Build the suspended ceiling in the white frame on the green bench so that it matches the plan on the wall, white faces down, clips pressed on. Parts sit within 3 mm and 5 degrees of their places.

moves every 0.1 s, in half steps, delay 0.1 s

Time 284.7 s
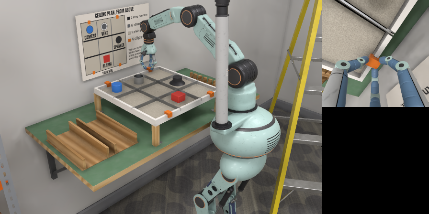C528 R483684732498600503431497573027t500474647i518509648m483508648e541594671

hold
Rt500506498i490495496m510495496
R500502500t500518492i475487485m525487485
Rt500529485i463480472m537480471
Rt500533482i460478466m540478465
Rt500532482i460478465m540479465
hold
Rm540479465
R500502500
R500506500
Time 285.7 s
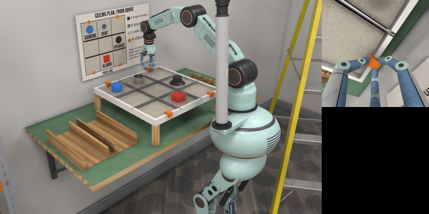C528 R483684731498600503431496573024t500476646i517508647m484508647e541594671

R500510500
R500514502
R500520502
R498526502
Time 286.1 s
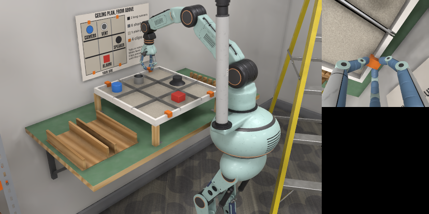C528 R483685731497600503431496573024t500476646i517508647m484508647e541594671

R498526502
R498524502
R498516502498500498500
R498506502
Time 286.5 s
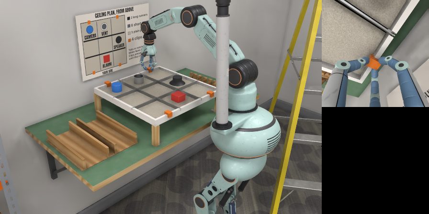C528 R483685731498600503431496573024t500476646i517508647m484507647e541595671

R498500502
R498496502
R498492502
R498490502
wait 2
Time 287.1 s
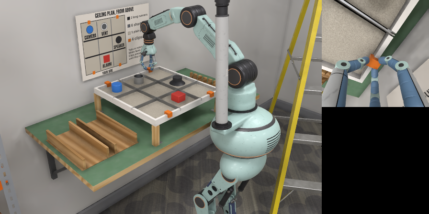C528 R483685731498600502431497573024t500475646i517507647m484507647e541595671

R500496502t500517492i477488486m523488486
R500500502t500501500i499500500m501500500
R500498500t500498500i502501500m498501500
R500498500t500497500i503502500m497502500
R500496500t500490500i511507499m488507499
R500492500t500477499i522515498m478514498
